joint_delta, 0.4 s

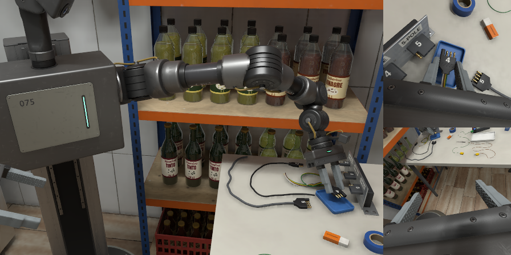R joints 73 45 -42 132 -65 8 -76, 439 -84 243, 14 85 -51, 98 -19 -5, 110. L joints 110 39 120 76 72 -9 -32, 495 699 46, 63 -6 -77, -9 -100 0, 32. Torso joints 647. Camera 1065 -50 687, -80 39 -46, 44 90 -1

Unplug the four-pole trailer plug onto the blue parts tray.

R499501500500501500499500 L490537532436517554461468
